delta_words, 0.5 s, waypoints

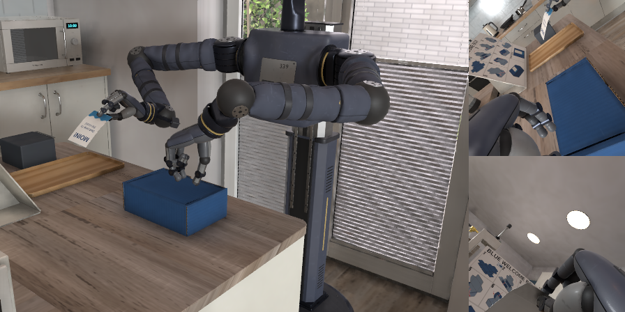R -361 336 1328, -72 31 -63, -20 -95 -24, 0, tips 15 43 123, 17 52 125, 6 45 62, -10 43 56, -22 42 51. L -90 376 974, -7 100 4, 87 8 -49, 25, tips 15 -27 124, 24 -67 126, 7 -67 125, -10 -40 66, -22 -39 60. Base. Camera 1379, 1 32 95, 100 -2 0

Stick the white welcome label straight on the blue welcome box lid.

R right 92 up 12 near 88 tipaway 0t502514494i502485493m500499501r500500500l500500500 L right 0 tipaway 0 open 1t500500500i500500500m500501500r500500501l500500500
